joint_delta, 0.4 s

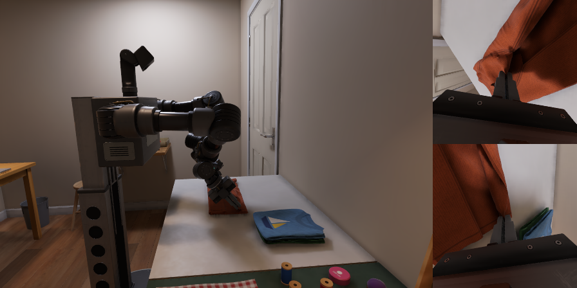R joints 92 12 -129 124 -72 -58 -66, 500 -157 33, 65 3 -76, 76 3 65, 4. L joints 101 -16 -134 119 -78 -22 -14, 449 115 44, 48 30 -82, -71 -42 -57, 3. Torso joints 717. Base. Camera 387 -1090 468, 3 98 -18, 100 -4 -2

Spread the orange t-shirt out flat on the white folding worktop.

R496494494498492490513502 L486491491494494494523499 B500500500
